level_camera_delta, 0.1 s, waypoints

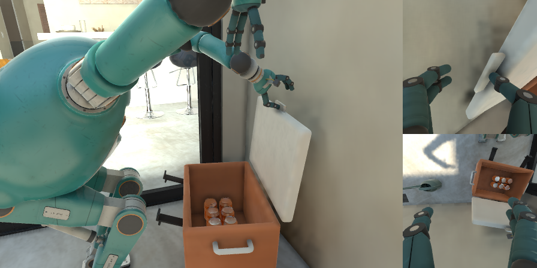R 104 30 650, 0 100 0, -29 0 96, 126, tips 0 -75 146, 12 74 147, -12 74 147. L 304 216 961, 75 58 33, -53 82 -22, 66, tips 0 42 145, 12 -40 147, -12 -40 147. Camera 940, -1 35 94, 100 3 0

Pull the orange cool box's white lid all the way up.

R500500500 L490492499500500500527t500518501i500483500m500483500
